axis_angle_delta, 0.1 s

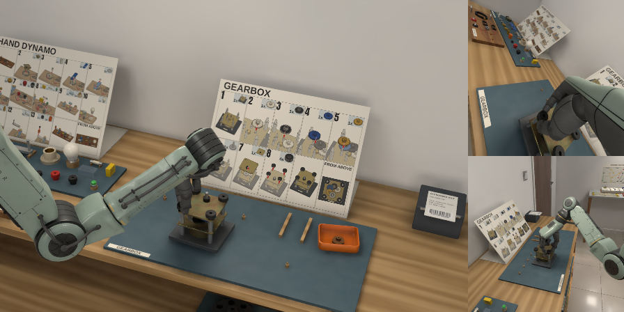R 488 -303 979, 2 1 -100, 86 51 2, 9, tips 20 37 148, 21 78 150, 8 53 89, -13 49 79. Camera -777 -712 1944, 83 19 -53, 25 -97 4

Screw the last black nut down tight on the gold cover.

position: -0.1 0.1 0.1; rotation: 0.02 0.01 -1.00 17.8; gripper: 0.0; thumb: 0.1 1.4 -0.4; index: 0.2 -1.4 -0.4; middle: 0.0 -0.1 -0.4; ring: 0.0 0.0 -0.4
